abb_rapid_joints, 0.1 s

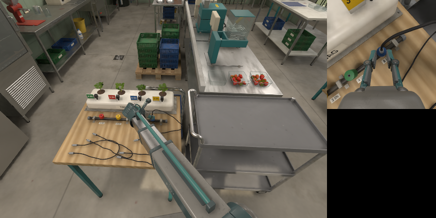R joints -22 79 111 87 -41 -68 81, 749 135 79, 44 -47 -76, -73 -68 0, 27. Torso joints 691. Base. Camera 35 158 882, 69 -11 -72, -15 -99 0
MoveAbsJ [-22.1,78.8,111.4,87.1,-40.7,-67.9,81.1], vmax, fine, tool0;
g_MoveTo 26.5;
Set_torso [690.6];
Set_base [0.0,0.0,0.0];

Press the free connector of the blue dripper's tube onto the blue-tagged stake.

MoveAbsJ [-22.8,81.1,105.4,81.3,-36.2,-70.7,80.5], vmax, fine, tool0;
Set_base [0.1,0.2,0.0];
